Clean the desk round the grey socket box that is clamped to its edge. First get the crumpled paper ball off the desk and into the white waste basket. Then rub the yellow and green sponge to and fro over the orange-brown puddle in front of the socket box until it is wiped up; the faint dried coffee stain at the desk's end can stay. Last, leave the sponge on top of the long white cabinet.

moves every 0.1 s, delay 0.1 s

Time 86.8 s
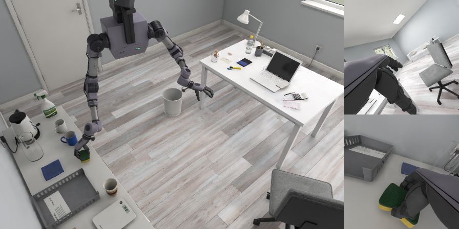C544 R344883539510595469411495454043t515511625i522570626m505569626r488565622l468564610e354798636 L569827640550583476421555528096t515512623i526395624m505394625r484394622l460398603e512784739

R501511501t500503500i500504500m500505500r500505501l499507501
R500503501t500494500i502516501m500517501r498517501l496517501
Rt500489500i502523500m500519501r498523501l495525499
Rt499489499i502520499m500519499r498525498l496520497
Ri501511498m500513498
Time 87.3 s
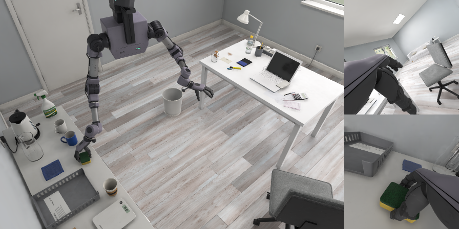C544 R344887539510595469411495454069t515503625i524589627m505586627r486584623l464586610e357798633 L569827640550583476421555528096t515512623i526395624m505394625r484394622l460398603e512784739

Rt500497499i500503499m500507498r499508498l499506498
Rr500501500
hold
hold
R500493499
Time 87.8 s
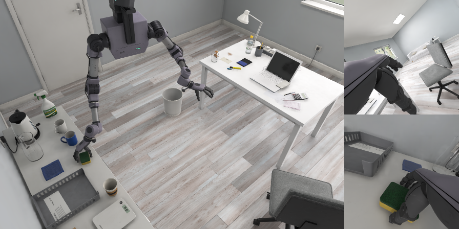C544 R344887539510595469411495454082t515498624i525595625m505596625r485596622l462594607e357798633 L569827640550583476421555528096t515512623i526395624m505394625r484394622l460398603e512784739

R500485499
R499475499
R501468501
R507464504500498500500
R516466507501497499500
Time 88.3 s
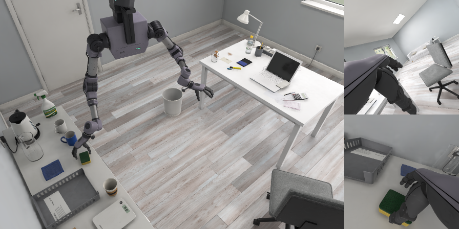C544 R344876539510595469411495454082t515498624i525595625m505596625r485595622l462594607e352798638 L569827640550583476421555528096t515512623i526395624m505394625r484394622l460398603e512784739

R527470512501495499500
R535476516501493500500
R539478521501493500500
R537477521501493499500
R533476520501494499500
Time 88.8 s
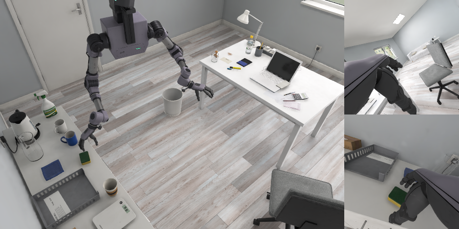C544 R360861547514595472416496446082t515498624i525595625m505596625r485595622l462594607e351799650 L569827640550583476421555528096t515512623i526395624m505394625r484394622l460398603e512784739

R528477519501494499500
R521483516501496500500
R514488510501497500500
R507494505
hold
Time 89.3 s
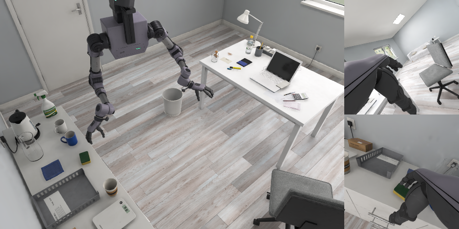C544 R372852555516595475421497439082t515498624i525595625m505596625r485595622l462594607e357800660 L569827640550583476421555528096t515512623i526395624m505394625r484394622l460398603e512784739

hold
hold
hold
hold
hold
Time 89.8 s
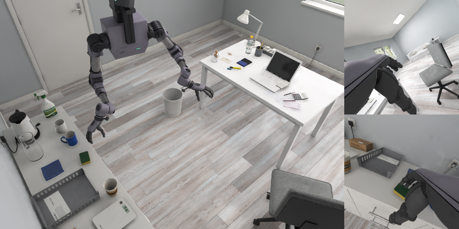C544 R372852556516595475421498439082t515498624i525595625m505596625r485595622l462594607e357800661 L569827640550583476421555528096t515512623i526395624m505394625r484394622l460398603e512784739

hold
hold
hold
hold
hold
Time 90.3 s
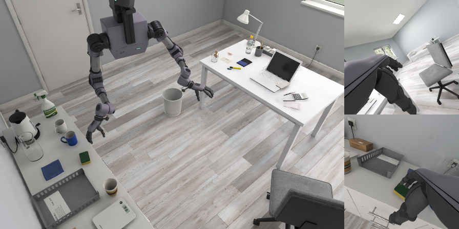C544 R372852556517595475421498439082t515498624i525595625m505596625r485595622l462594607e357800661 L569827640550583476421555528096t515512623i526395624m505394625r484394622l460398603e512784739

hold
hold
hold
hold
hold
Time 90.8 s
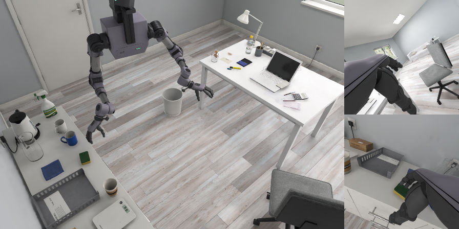C544 R372852555516595475421498439082t515498624i525595625m505596625r485595622l462594607e357800661 L569827640550583476421555528096t515512623i526395624m505394625r484394622l460398603e512784739

done
